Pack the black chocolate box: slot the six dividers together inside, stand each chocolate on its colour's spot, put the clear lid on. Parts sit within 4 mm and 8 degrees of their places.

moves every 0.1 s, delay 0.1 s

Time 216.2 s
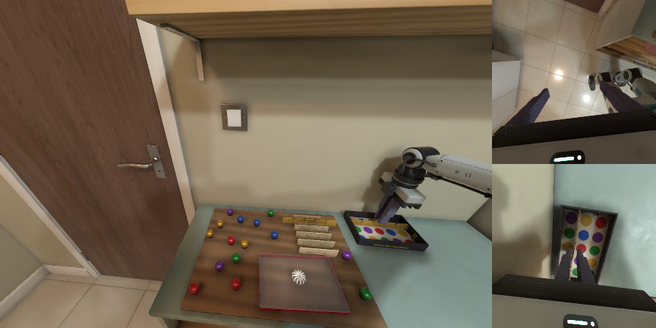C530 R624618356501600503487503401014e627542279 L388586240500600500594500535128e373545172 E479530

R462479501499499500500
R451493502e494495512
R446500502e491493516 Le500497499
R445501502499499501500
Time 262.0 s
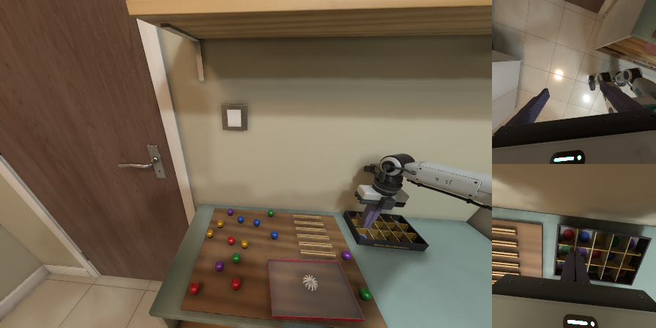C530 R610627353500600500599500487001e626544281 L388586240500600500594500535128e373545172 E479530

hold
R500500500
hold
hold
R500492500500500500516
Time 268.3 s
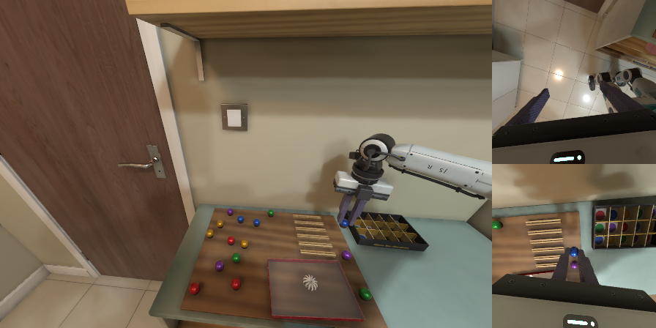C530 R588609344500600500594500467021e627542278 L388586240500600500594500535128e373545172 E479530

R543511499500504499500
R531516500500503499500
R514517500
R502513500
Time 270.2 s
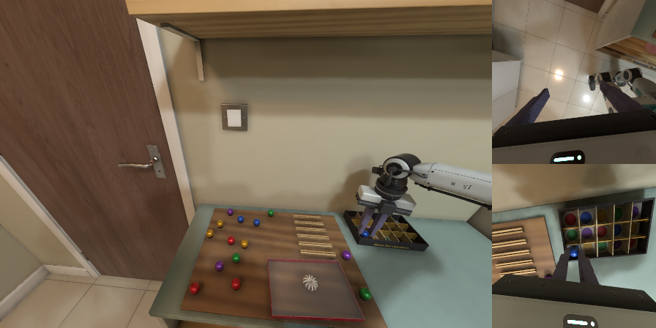C530 R604623344500600500592500462021e629542274 L388586240500600500594500535128e373545172 E479530

R500500500500500500500
hold
hold
hold
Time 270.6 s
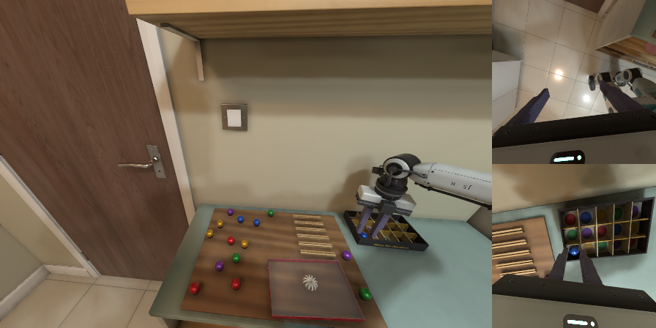C530 R604623344500600500592500461030e629542274 L388586240500600500594500535128e373545172 E479530

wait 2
R500492500
R499484498
R492479487
R485479475
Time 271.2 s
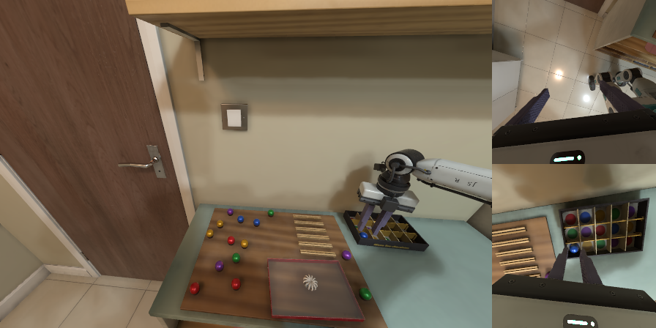C530 R603617342500600500592500462030e630541272 L388586240500600500594500535128e373545172 E479530

R480486465
R476495459e507500476 Le501500500
R474500457e507501477
R473501457e505500479
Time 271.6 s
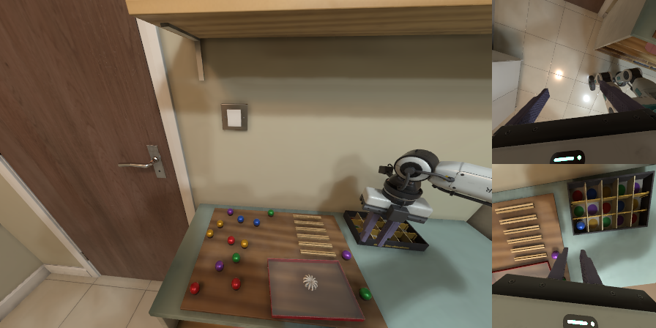C530 R592613325501600501592500461030e633541262 L388586240500600500594500535128e373545172 E479530

R474501456e504499481
R474502456
R475505459
R479510465
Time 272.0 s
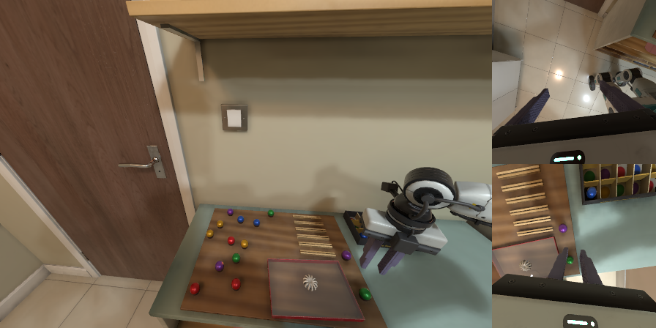C530 R581614306501600501592499461030e634540254 L388586240500600500594500535128e373545172 E479530

R487513478
R495514492
R499510498
hold
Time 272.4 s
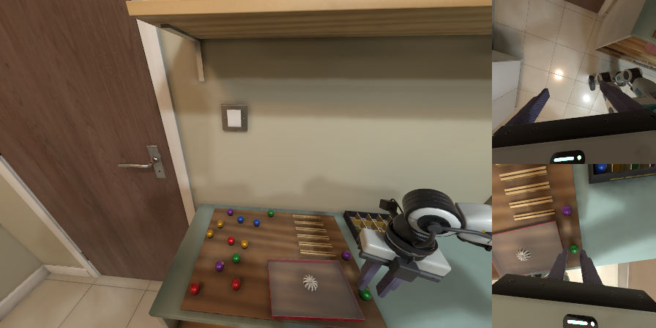C530 R577620300500600500592500461030e634539253 L388586240500600500594500535128e373545172 E479530

hold
hold
R501505501
R501510501
R500512500
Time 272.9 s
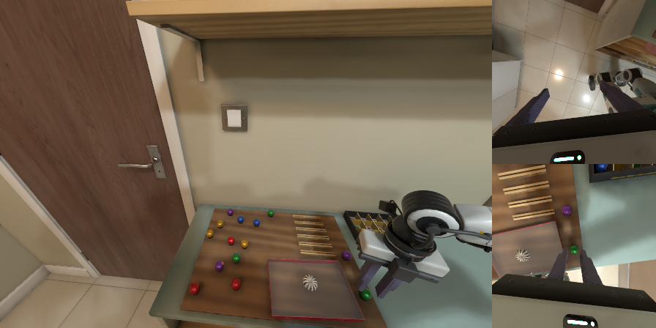C530 R578621301500600500592500461030e634539254 L388586240500600500594500535128e373545172 E479530

R500510500
R500506500
hold
hold
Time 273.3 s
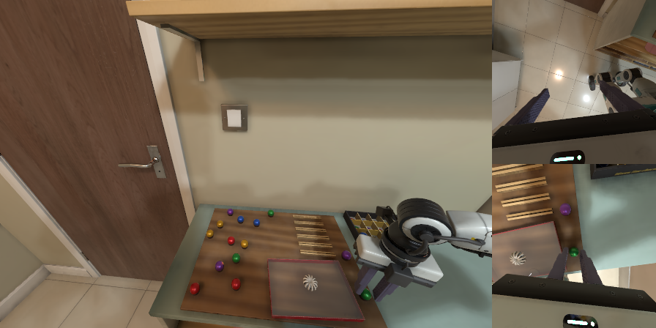C530 R578625301500600500592500461030e634539255 L388586240500600500594500535128e373545172 E479530

hold
R500500500500500500497
R500500500500500500496
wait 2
R500500500500500500497
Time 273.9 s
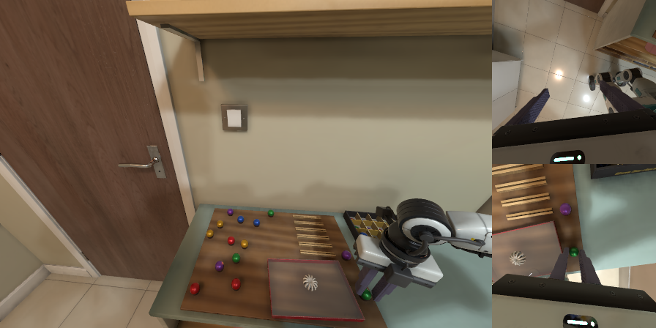C530 R578625301500600500592500461026e634539255 L388586240500600500594500535128e373545172 E479530

hold
R500500500500500500497
hold
hold
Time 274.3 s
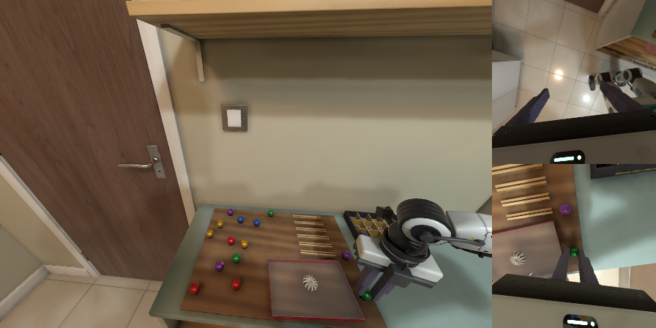C530 R578625301500600500592500461021e634539255 L388586240500600500594500535128e373545172 E479530

hold
R500496500
R500488500
R502477503e500504495
R505466509e501505494
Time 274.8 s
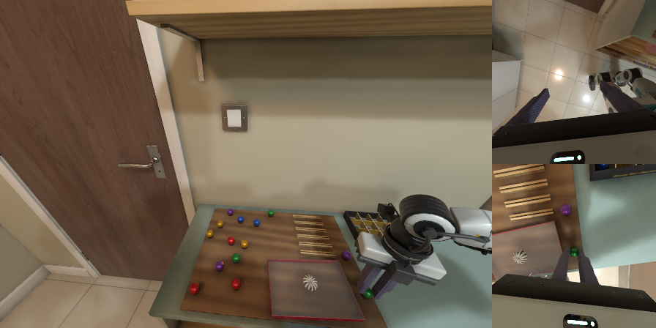C530 R578619301500600500592500461021e634540253 L388586240500600500594500535128e373545172 E479530

R510468521
R518482535
R522494545
R524499547
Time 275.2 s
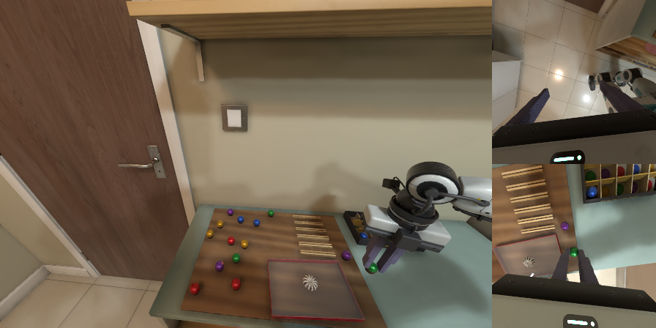C530 R585610315500600500592500461021e634540258 L388586240500600500594500535128e373545172 E479530

R524501547
R524501547
R524501548
R525501548
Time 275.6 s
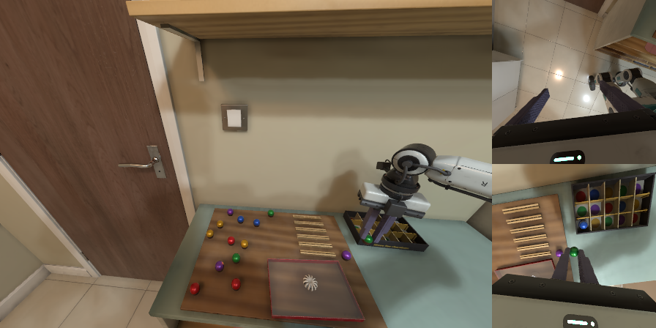C530 R596610335500600499592500461021e631541269 L388586240500600500594500535128e373545172 E479530

R524503546
R522509543
R516514532
R508517515
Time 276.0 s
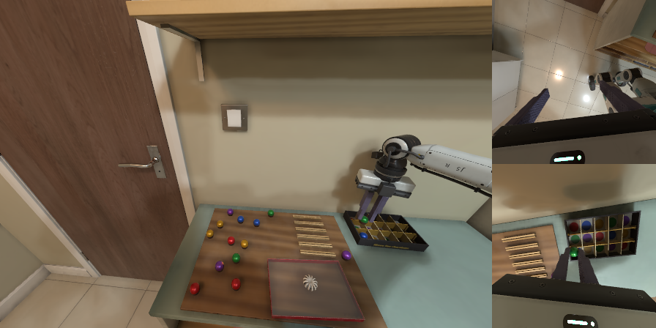C530 R605613353499600499592500461021e626543281 L388586240500600500594500535128e373545172 E479530

R503514504
R501507501
hold
hold
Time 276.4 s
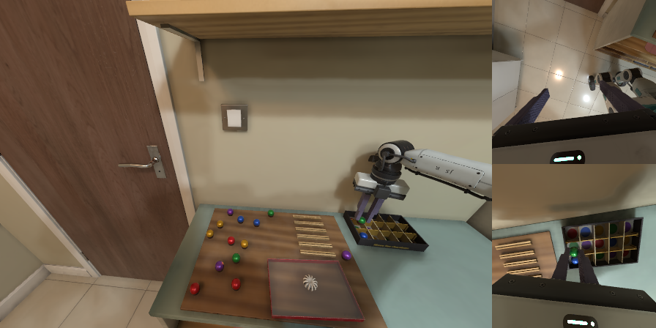C530 R605617354500600500592500462021e625543282 L388586240500600500594500535128e373545172 E479530

hold
R500506500
R500511500
R500513500
R500512500
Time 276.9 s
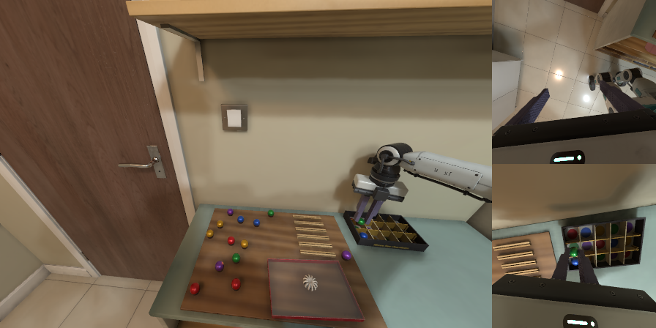C530 R605620354500600500592500461021e625544282 L388586240500600500594500535128e373545172 E479530

R500508500
hold
hold
hold
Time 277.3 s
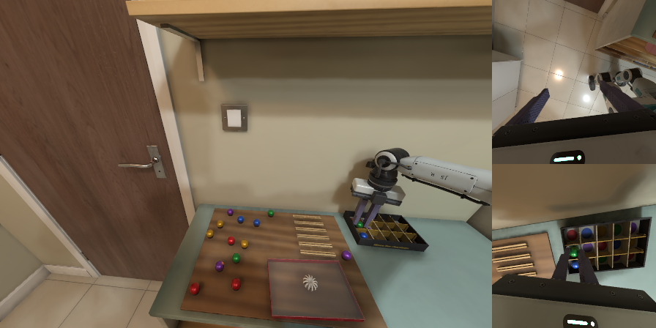C530 R605623354500600500592500461021e625544282 L388586240500600500594500535128e373545172 E479530

R500500500500500500509
hold
hold
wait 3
R500492500
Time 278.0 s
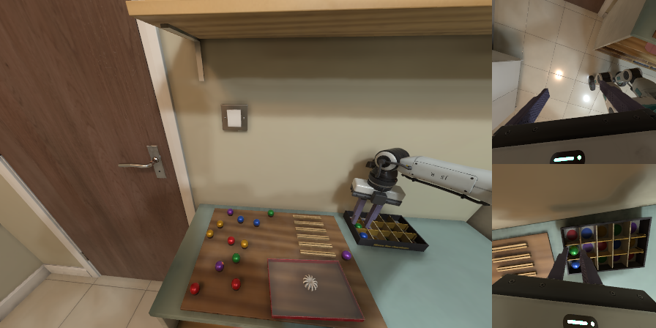C530 R605623354500600500592500461030e625544282 L388586240500600500594500535128e373545172 E479530

R498483500
R487476498501500500500
R475473497
R462482496502500499500
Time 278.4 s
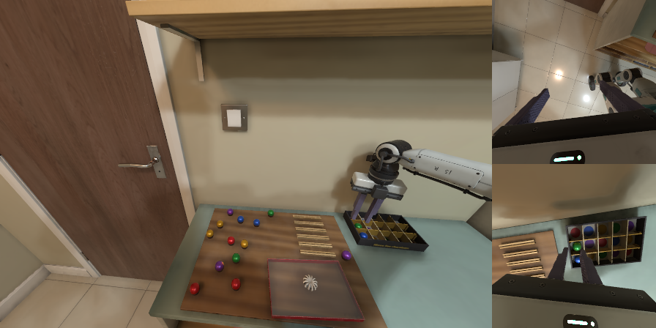C530 R600613353500600501592500461030e625543282 L388586240500600500594500535128e373545172 E479530

R453494495503500499500
R449500494502500499500
R449500494502500499500e489498517 Le499500500
R448500494503500499500
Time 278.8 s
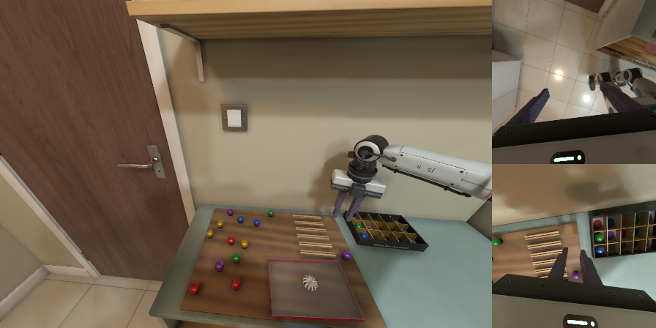C530 R578612351503600505592499461030e622543288 L388586240500600500594500535128e373545172 E479530

R449500495503500499500
R449501494502499500500
R449500494502499500500
R449500494503500499500
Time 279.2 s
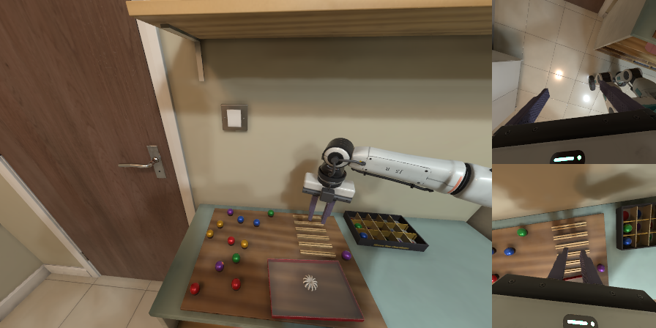C530 R555612349504599509592500462030e613544298 L388586240500600500594500535128e373545172 E479530

R449500494503500499500
R449500494503500500500e467500526
R449500494503500500500e464499525
R449499495503500499500e461501524
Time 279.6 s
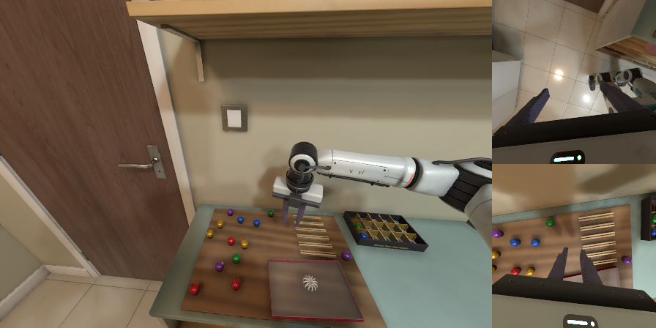C530 R533612346506599514592500462030e599545310 L388586240500600500594500535128e373545172 E479530

R449500494502500499500e458502522
R449500494503500499500e456501519
R449500494503500499500e454500516
R449500494503500500500e452500513
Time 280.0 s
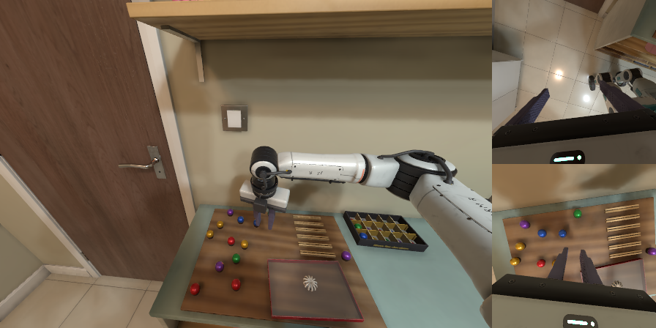C530 R510613344508598518592499461030e578546319 L388587240500600500594500535128e373546172 E479530

R450501495503500500500e453501509
R453506495503499499500e454503506
R460512495 Le500500500
R477516497501500500500
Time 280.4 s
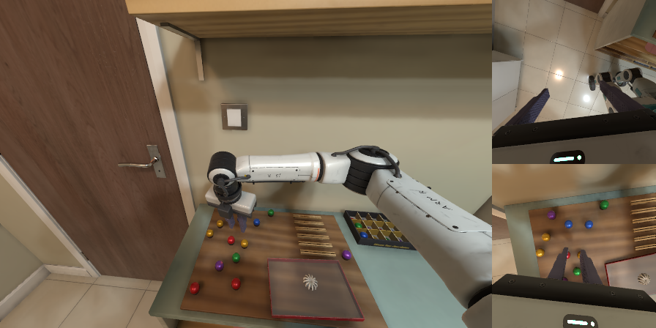C530 R490614342510597521592499462030e558545322 L388585240500600500594500535128e373545172 E479530

R492515500
R500512500
hold
hold
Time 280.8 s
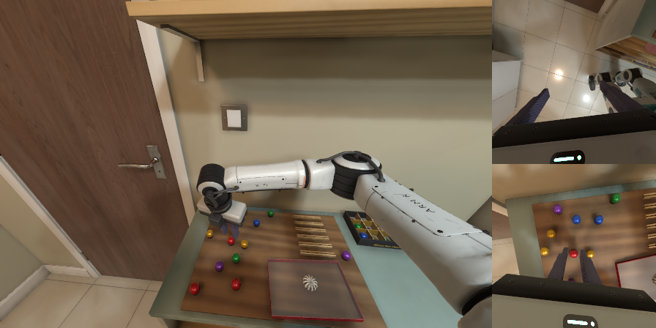C530 R488619342510597522592499462030e556547322 L388586240500600500594500535128e373545172 E479530

hold
R501505500
R501510499
R501513499
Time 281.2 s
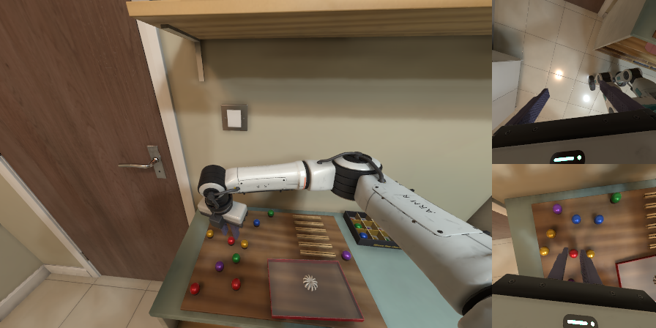C530 R488621342509597522592500462030e556548322 L388586240500600500594500535128e373545172 E479530

R500512500
R500508500
hold
hold
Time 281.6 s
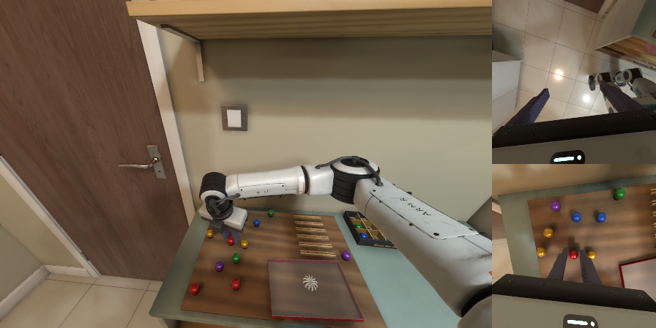C530 R488625341510597522592500462030e556550322 L388586240500600500594500535128e373545172 E479530

hold
R500500500500500500497
R500500500500500500496
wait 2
R500500500500500500497
hold
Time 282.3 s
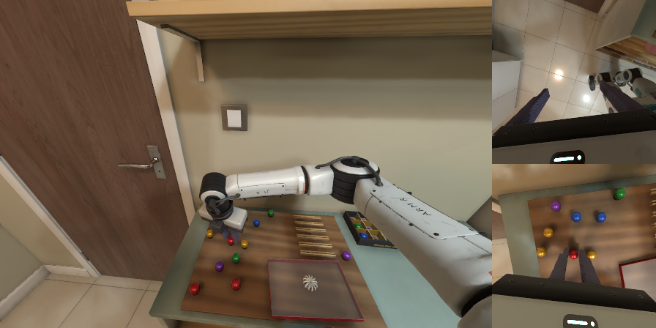C530 R488625341509597522592500462023e556550322 L388586240500600500594500535128e373545172 E479530

R500499500500500500497
hold
R500500500
hold
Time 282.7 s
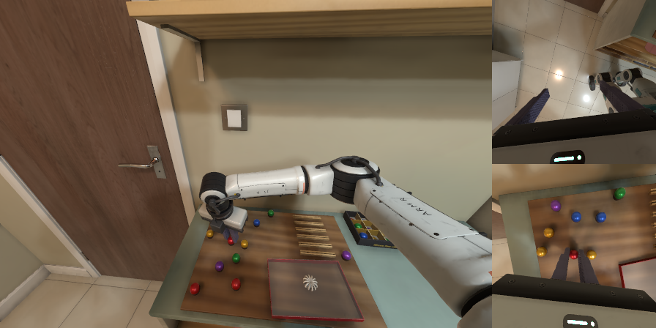C530 R488625341509597522592500462021e556550322 L388586240500600500594500535128e373545172 E479530

R500496500
R500487500
R503475501
R509463502
R521464505
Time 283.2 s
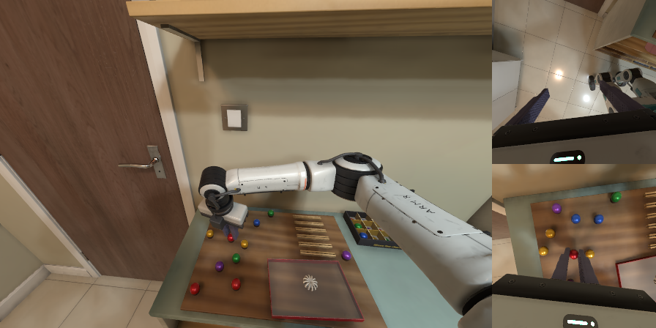C530 R489617342509597522592500462021e558545322 L388586240500600500594500535128e373545172 E479530

R539480508
R551494510
R554499511
R553500511
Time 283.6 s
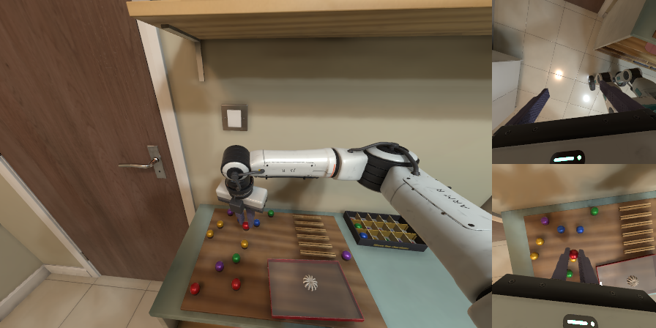C530 R507609345509597522592500462021e578542319 L388586240500600500594500535128e373545172 E479530

R553500511
R553500511
R553500511
R554501511
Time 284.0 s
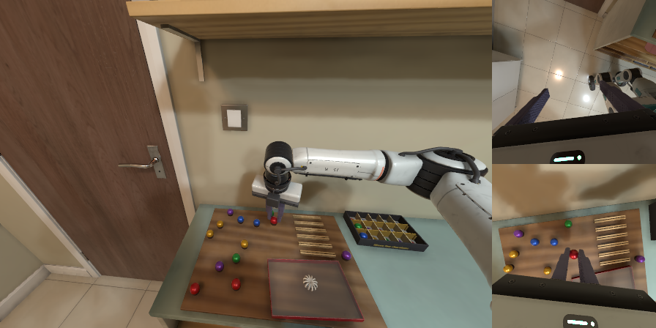C530 R530609350509597522592500462021e598542311 L388586240500600500594500535128e373545172 E479530

R554501511
R553500511
R553500511
R553500511
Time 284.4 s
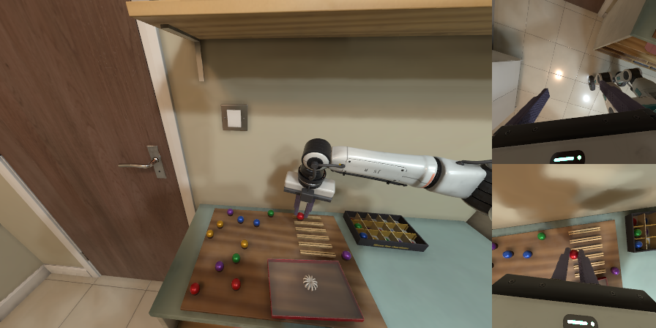C530 R554609355509597522592500462021e613543298 L388586240500600500594500535128e373545172 E479530

R553500511
R553500511
R553500511
R554499511
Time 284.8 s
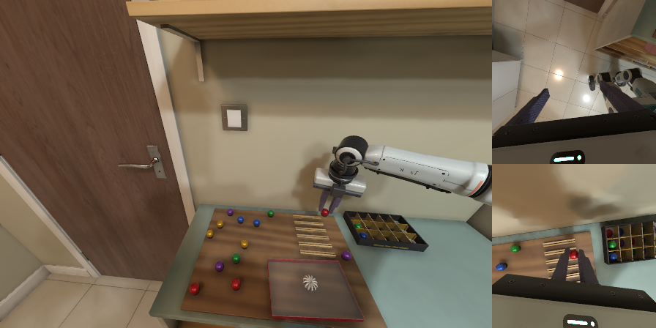C530 R578609359509597522592500462021e622543287 L388586240500600500594500535128e373545172 E479530

R554500511
R550504510
R545511510
R533516507
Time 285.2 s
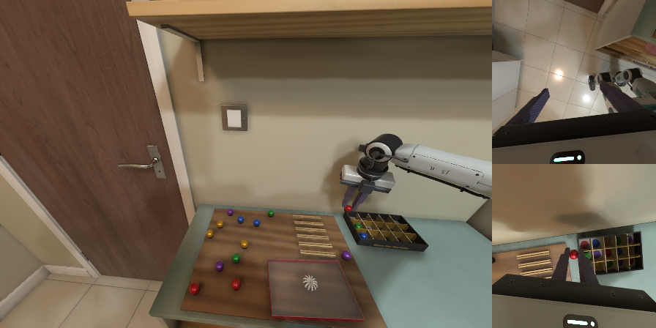C530 R601610364509597522592500462021e626542280 L388586240500600500594500535128e373545172 E479530

R515519503
R503515500
R499507500
hold
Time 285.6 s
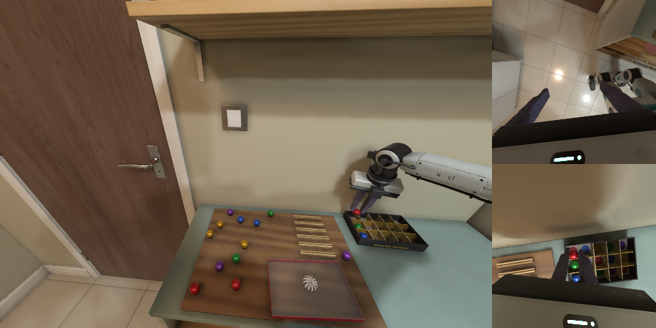C530 R607617365509597522592500462021e626543280 L388586240500600500594500535128e373545172 E479530

R500500500
hold
R500502500
R500507500
R500511500
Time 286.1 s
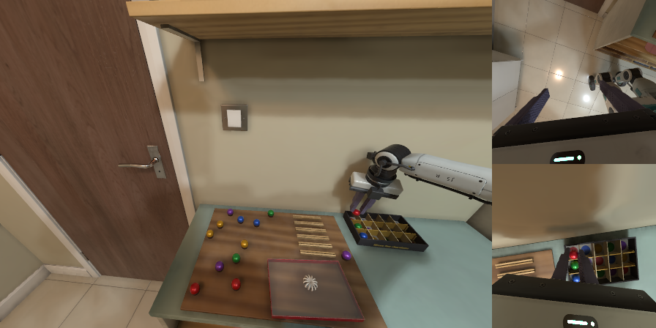C530 R607618365509597522592500462021e626543280 L388586240500600500594500535128e373545172 E479530

R500512500
R500509500
hold
R500501500
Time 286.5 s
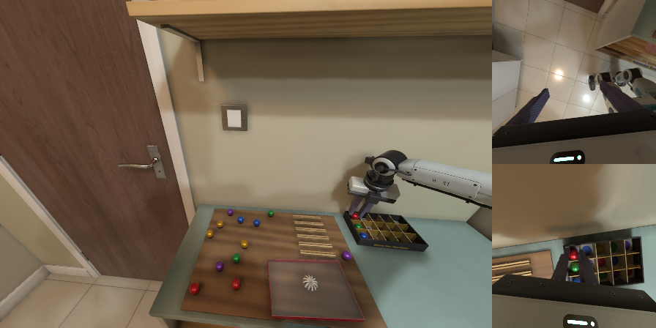C530 R607622365510597522592500462021e626544280 L388586240500600500594500535128e373545172 E479530

hold
hold
R500500500501500500509
hold
hold
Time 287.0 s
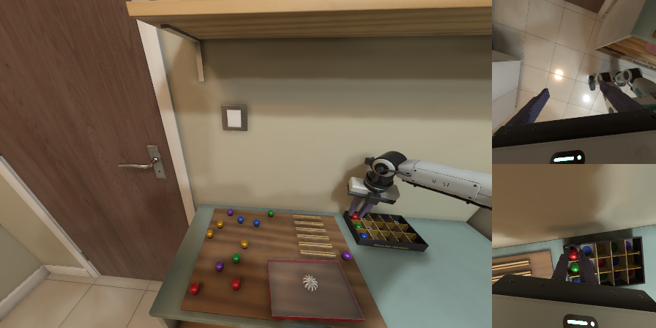C530 R607622365509597523592500462021e626543280 L388586240500600500594500535128e373545172 E479530

hold
hold
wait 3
R500492501
R497483500
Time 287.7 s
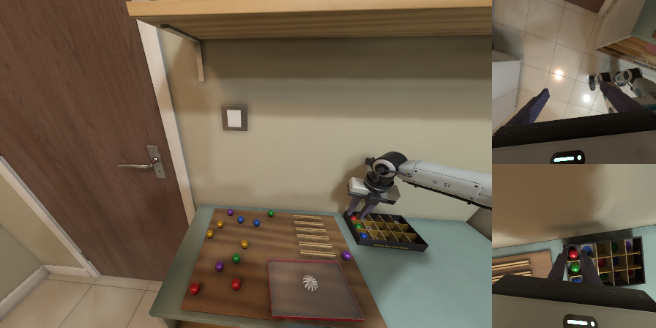C530 R607622365510597523592500462030e626543280 L388586240500600500594500535128e373545172 E479530

R485477496499501501500
R472475492498502501500
R460484490497503501500
R452495487496503501500
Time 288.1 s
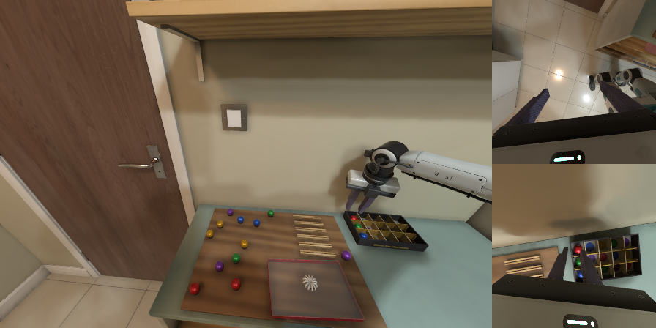C530 R599612363509597521591500460030e625543282 L388586240500600500594500535128e373545172 E479530

R448501486496503501500e488499520 Le499500500
R448501487497504502500
R448500487497504502500
R448501486496503502500
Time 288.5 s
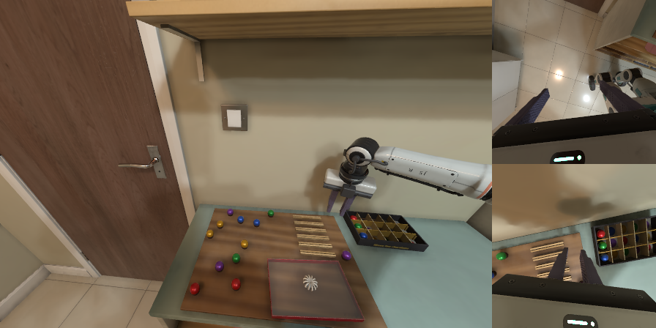C530 R576612357508598516589500454030e619543291 L388586240500600500594500535128e373545172 E479530

R448500486497503502500
R448500486497504502500
R449500486497504502500e475498525
R448500487497503502500
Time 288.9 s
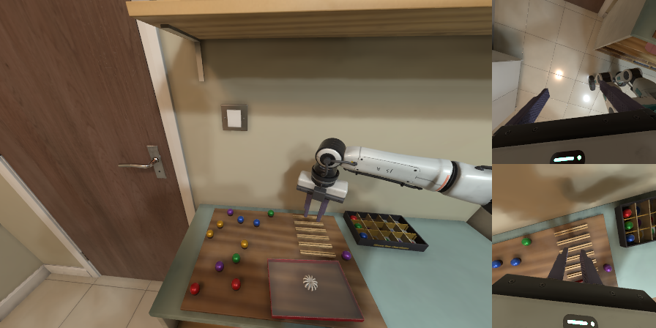C530 R553612351507599511586500450030e609543303 L388586240500600500594500535128e373545172 E479530

R448500487497503502500
R448501486497504503500
R449501486497504503500
R449500486497503502500
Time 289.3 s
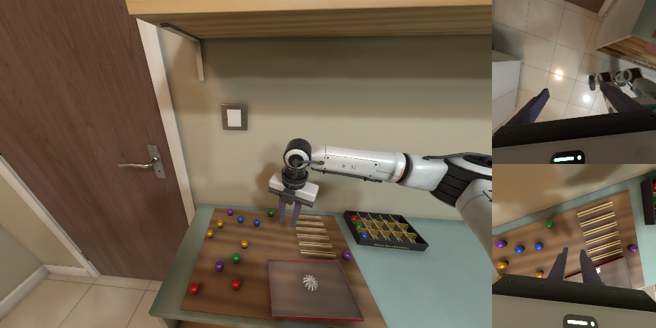C530 R530612345504600506583500445030e594544313 L388586240500600500594500535128e373545172 E479530

R448500486497503502500
R449501487497504503500
R453507488498503503500e464502511
R460513490498502502500
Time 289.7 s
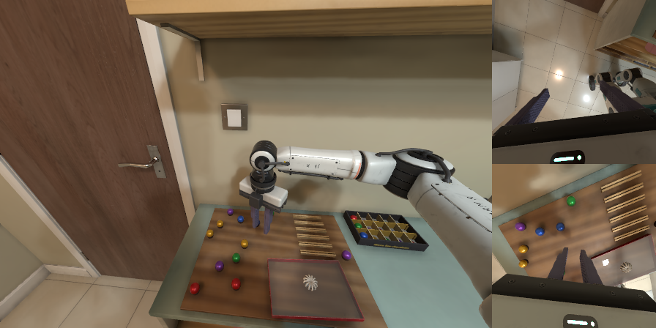C530 R507612339501600501580500440030e577545320 L388586240500600500594500535128e373545172 E479530

R477517495
R493517498500501501500
R500511500
hold
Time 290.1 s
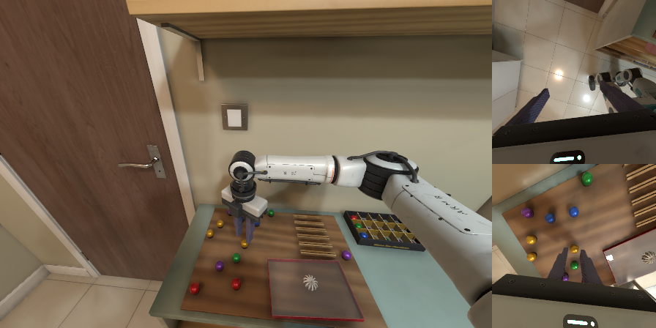C530 R499619337500600500579500439030e572548321 L388586240500600500594500535128e373545172 E479530

R500500500
hold
R500501500
R501505500
R501509499
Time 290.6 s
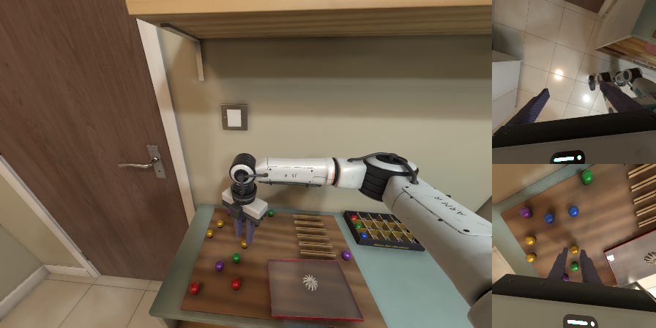C530 R499620337500600500579500439030e572549321 L388586240500600500594500535128e373545172 E479530

R501511499
R500511499
R500507500
hold
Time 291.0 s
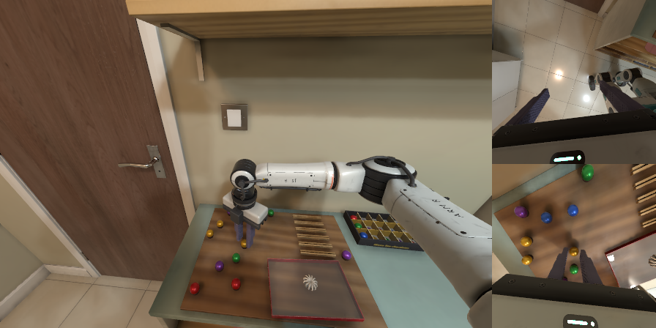C530 R499625337500600500579500439030e572550320 L388586240500600500594500535128e373545172 E479530

hold
R500500500500500500497
R500500500500500500496
hold
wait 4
